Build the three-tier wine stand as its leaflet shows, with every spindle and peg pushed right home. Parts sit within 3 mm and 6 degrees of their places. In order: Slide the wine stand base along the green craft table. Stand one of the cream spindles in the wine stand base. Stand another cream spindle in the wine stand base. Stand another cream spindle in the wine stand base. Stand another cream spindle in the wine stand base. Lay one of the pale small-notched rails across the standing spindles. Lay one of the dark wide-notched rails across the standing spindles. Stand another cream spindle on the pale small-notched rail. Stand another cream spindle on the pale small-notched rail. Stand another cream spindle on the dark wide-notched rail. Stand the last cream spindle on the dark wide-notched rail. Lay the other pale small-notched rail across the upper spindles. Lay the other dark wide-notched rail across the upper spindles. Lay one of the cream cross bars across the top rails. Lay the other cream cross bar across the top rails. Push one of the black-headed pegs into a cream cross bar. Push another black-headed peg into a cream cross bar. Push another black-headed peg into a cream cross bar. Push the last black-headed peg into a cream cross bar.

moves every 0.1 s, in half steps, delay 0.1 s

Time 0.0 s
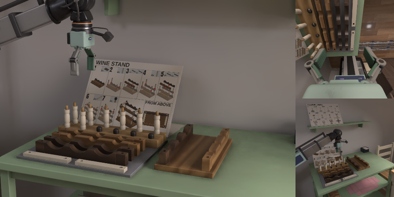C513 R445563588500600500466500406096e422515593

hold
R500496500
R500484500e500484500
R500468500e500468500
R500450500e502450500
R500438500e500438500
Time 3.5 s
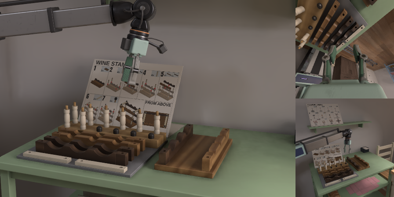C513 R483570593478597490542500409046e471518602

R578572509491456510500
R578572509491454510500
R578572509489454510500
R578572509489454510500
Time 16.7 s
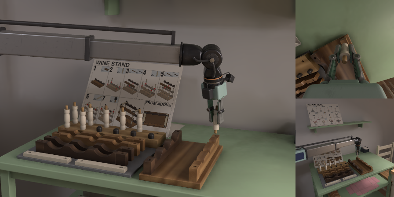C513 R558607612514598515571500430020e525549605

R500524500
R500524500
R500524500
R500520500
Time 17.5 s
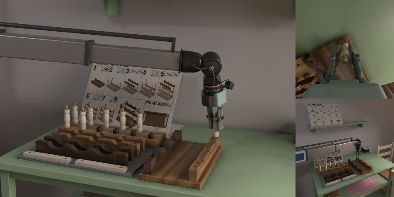C513 R558612612515598515571500430020e525555605

hold
hold
hold
hold
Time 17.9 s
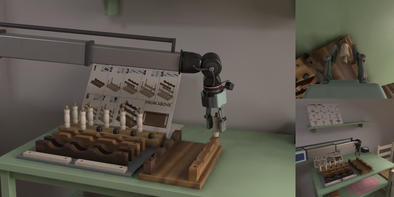C513 R558613612515598515571500430040e525556605

hold
R500490500
R500470500
R500438500
R500408500
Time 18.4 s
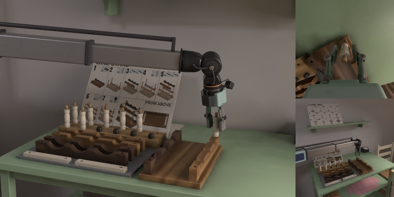C513 R558611612515598515571500430040e525554605

R477400509500502502500
R440414525497504503500
R402444540494504507500
R379472549492506508500
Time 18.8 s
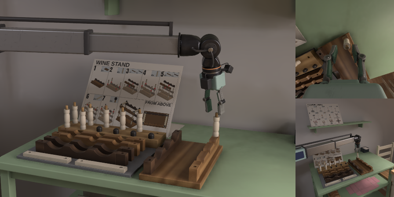C513 R554596613514598515571500429040e521540606

R370492551492506508500
R368502550492506508500
R368504552492506508500
R368504552492506508500
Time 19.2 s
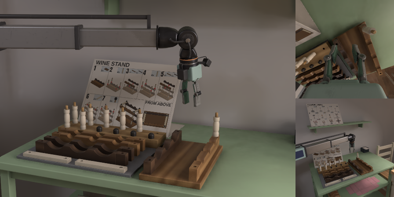C513 R533593621510599510568500427040e502537617

R368504552491508510500
R368504552491506510500
R370508551493506511500
R375512548494506509500
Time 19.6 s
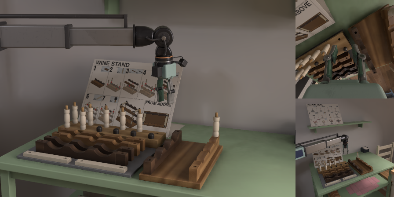C513 R511593631505600504565500424040e483537627

R395520540494506507500
R427530529497504505500
R459530517
R484520506499502504500
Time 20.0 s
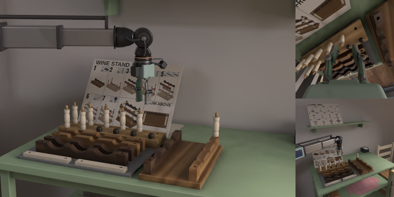C513 R491597638501600501563500422040e465541636

R495508503
hold
hold
hold
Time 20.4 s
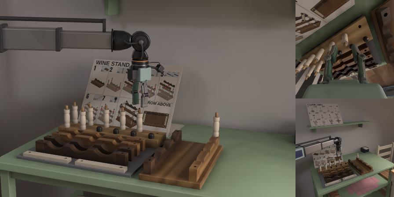C513 R490599639500600500562500422040e465542637

R500522498
R500546498500498498500
R500574498
R500588500
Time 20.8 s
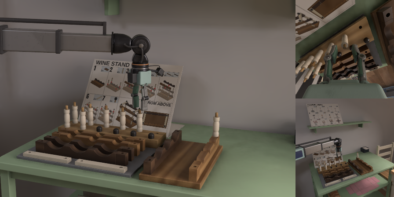C513 R490604639500600500563500422040e465544637

R500584500
R500570500
R500542500
hold
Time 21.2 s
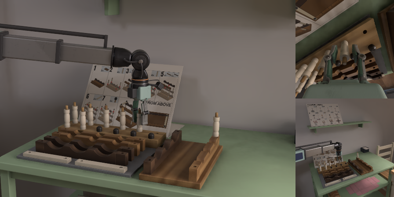C513 R490617639501600500563500422040e465556636

hold
hold
R500500500500500500460
hold
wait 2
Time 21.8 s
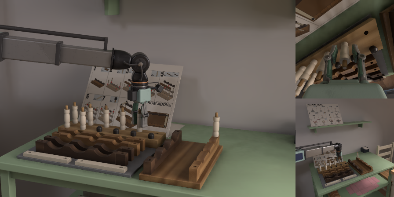C513 R490618639501600500563500422040e465559636

hold
hold
R500498500
R500482500
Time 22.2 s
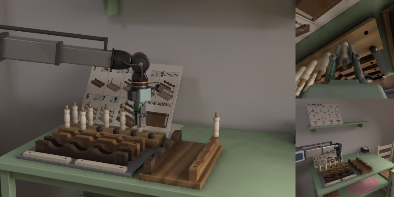C513 R490618639501600500563500422020e465559636

R500462498
R506436485
R514420466
R528426435500502500500
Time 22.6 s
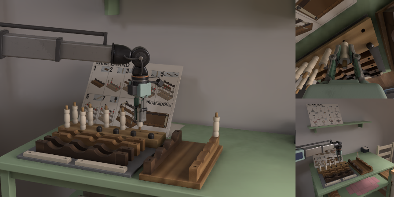C513 R490611638501600500563500422020e465554636

R541442409
R548466390500504500500
R552482381
R550494379500504500500
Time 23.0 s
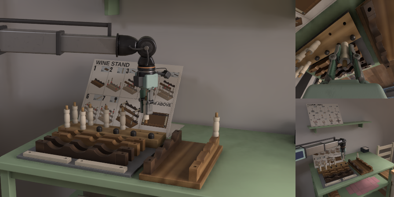C513 R497602622501600501562500421020e471544624

R552498379
R552500379500504500500
R553500377
R553500377498504500500
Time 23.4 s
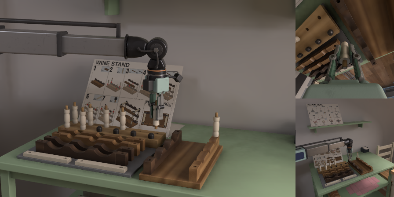C513 R506601601501600501560501420020e479544606

R553500377
R552500379498504500500
R551500377
R552500379500504500500
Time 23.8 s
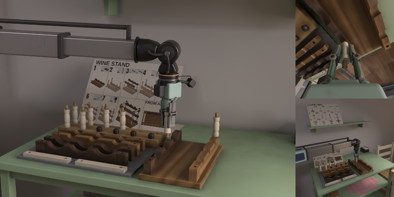C513 R515602580501600501558500419020e489544587

R553500377
R553500377500504500500
R552500379
R549504384
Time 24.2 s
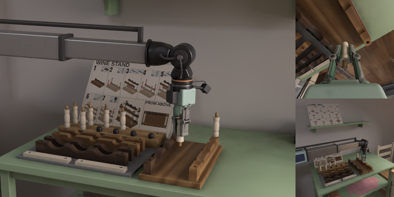C513 R523602559500600501557501418020e498544568

R545510394498502500500
R534522420
R523530448500502500500
R510524476500502498500
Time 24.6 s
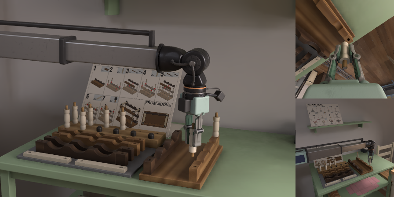C513 R531605542500600501556500417020e507547549

R504514491
hold
hold
hold
R500508500
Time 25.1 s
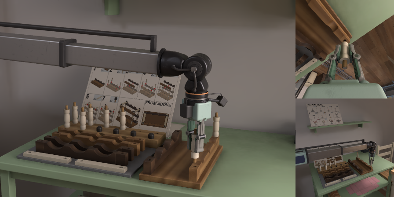C513 R531606540501600501555500417020e507548548

R500516498
R502522499
R502522499
R500522500
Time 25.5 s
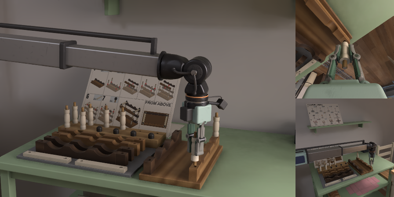C513 R532609540501600501555500417020e507550548

R500524500
R500526500
R500522500
R500514500
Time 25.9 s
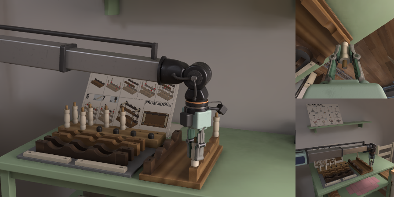C513 R532613540501600501555500417020e507554548

hold
hold
R500506500500500502520
hold
hold
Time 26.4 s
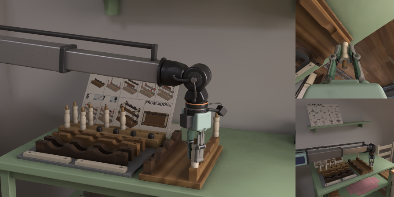C513 R532614540501600501555500417020e508555548

hold
hold
hold
R500488500
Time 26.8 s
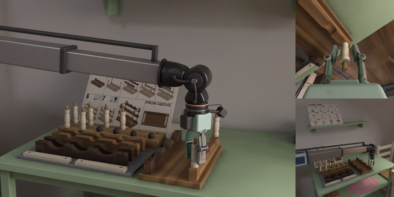C513 R532614540500600500555500417040e508555548

R500470500
R500440500500500498500
R500410500
R489400520
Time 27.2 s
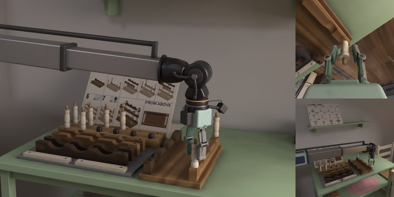C513 R532608540501600501555500417040e507548548

R469412552500502500500
R449442589
R438470610500504500500
R432490619500504500500
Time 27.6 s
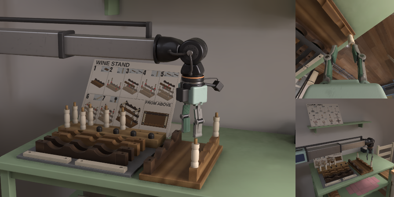C513 R528595547501600501555500416040e503538554

R431498621500504500500
R431500623500504500500
R431500623500504502500
R431502621501504502500
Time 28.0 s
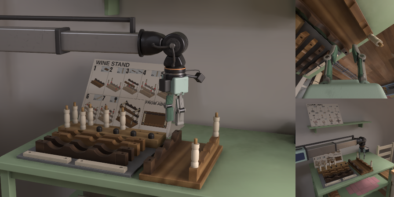C513 R515594571502600500552499415040e488537579

R431502621501504502500
R431502621502504500500
R431502623500504500500
R433500624500504500500
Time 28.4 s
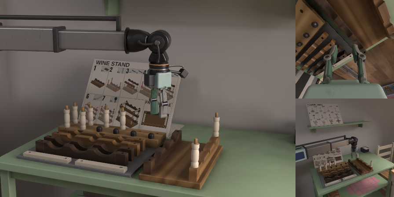C513 R503594592501600500550500414040e476537597

R433502624500504502500
R431500621500504502500
R431502623502504500500
R431500623502504500500
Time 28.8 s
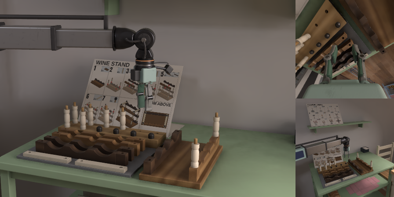C513 R492594613500600500548499412040e465537616

R431502623502504500500
R434504620500504502500
R435508614500504502500
R446516594
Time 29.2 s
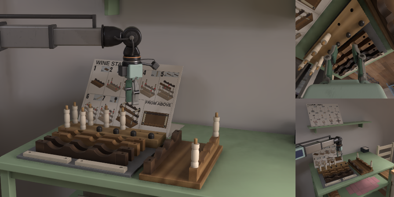C513 R480594634500600500546500411040e454538634

R461528567502502500500
R478528538
R492520517
hold
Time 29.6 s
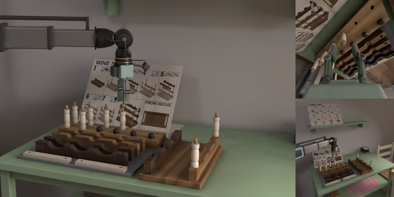C513 R474598644500600500545500411040e449541641

R500502502500500500500
hold
R500500500
R500504500
R500522498
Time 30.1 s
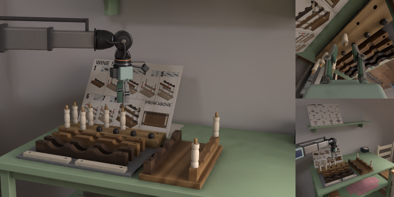C513 R474599645500600500545500411040e449542642

R500546498
R500572498500502500500
R500586500
R500582500
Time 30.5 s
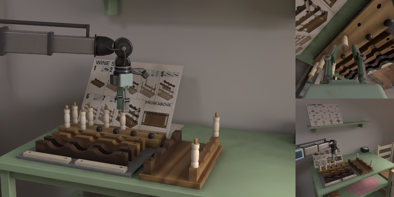C513 R474607645500600500545500410040e449547642

R498568501
R498542500
R500520500
R500506500
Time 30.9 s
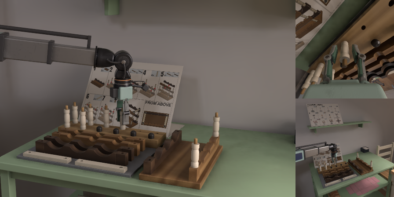C513 R474618645500600500544500410040e449558642

hold
hold
R500500500500500500460
hold
hold
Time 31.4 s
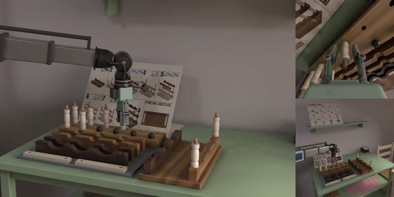C513 R474619645500600500544500410036e449558642

hold
hold
hold
R500496500
R500480500
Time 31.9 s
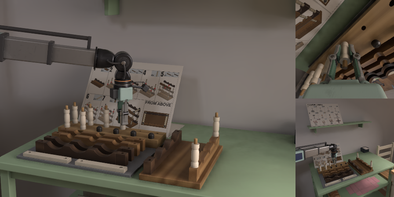C513 R474618645500600500544500410020e449558642

R504462499
R527444490
R555438478500502500500
R589446464500504500500
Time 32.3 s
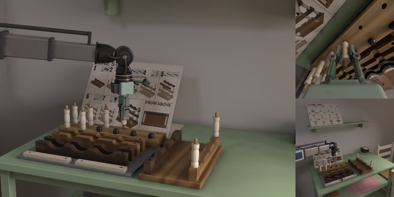C513 R476612644500600500544500410020e450554642

R610462455500506500500
R622474449500506500500
R626482448500506500500
R628484449500506500500
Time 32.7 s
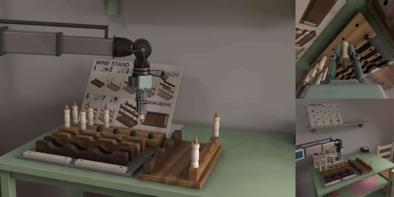C513 R494605637500600500541500409020e467547636

R626484448500506500500
R623488450498506500500
R613496451498506500500
R587512464
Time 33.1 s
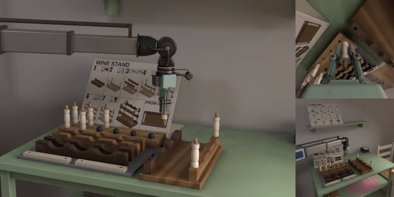C513 R518603627499600500538500407020e493545626

R557524477500502498500
R528522488
hold
hold
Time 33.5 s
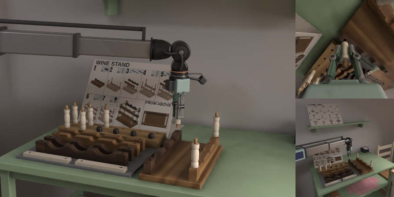C513 R525606624500600500537500407020e500548624

hold
R500508502
R500518502
R500524502
R500524500
